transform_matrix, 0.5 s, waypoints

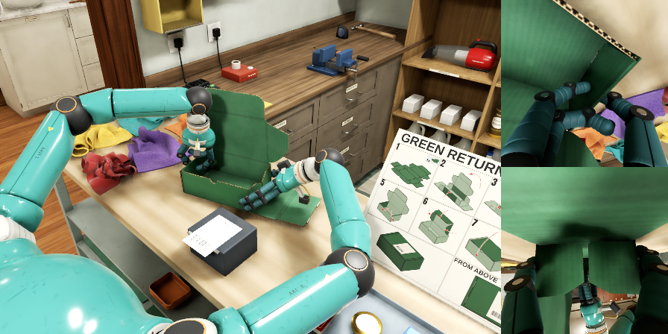R 642 -40 896, -4 81 -59, -100 -6 0, 126, tips 0 -76 144, 12 79 144, -12 81 142. L 634 157 916, 15 21 -97, -51 85 10, 0, tips 0 21 140, 12 0 141, -12 23 97. Base. Camera -128 -489 1555, 71 44 -55, 51 -86 -2
right matrix: 0.037 -0.998 -0.043 0.642 -0.584 -0.057 0.810 -0.040 -0.811 -0.005 -0.585 0.896; gripper: 0.126; thumb: 0.000 -0.076 0.144; index: 0.012 0.079 0.144; middle: -0.012 0.081 0.142
left matrix: -0.847 -0.510 0.148 0.634 -0.478 0.854 0.205 0.157 -0.231 0.103 -0.967 0.916; gripper: 0.000; thumb: 0.000 0.021 0.140; index: 0.012 0.000 0.141; middle: -0.012 0.023 0.097
base: 0.000 0.000 0.000

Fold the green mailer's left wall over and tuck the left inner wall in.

right matrix: 0.037 -0.998 -0.043 0.642 -0.585 -0.057 0.809 -0.040 -0.810 -0.005 -0.586 0.895; gripper: 0.124; thumb: 0.000 -0.068 0.148; index: 0.012 0.070 0.148; middle: -0.012 0.078 0.143
left matrix: -0.847 -0.495 0.194 0.634 -0.481 0.869 0.118 0.156 -0.227 0.006 -0.974 0.907; thumb: 0.000 0.009 0.135; index: 0.012 0.007 0.138; middle: -0.012 0.022 0.102
